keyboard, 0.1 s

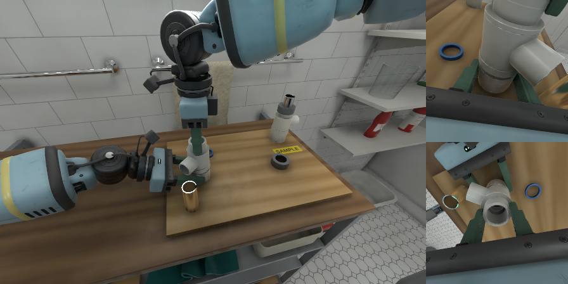R -37 232 301, -1 100 0, -6 0 100, 42. L -43 335 299, 91 34 23, 24 1 -97, 57. Base. Camera 372, 0 61 79, 100 0 0

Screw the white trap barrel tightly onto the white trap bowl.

R> x10 L> x10
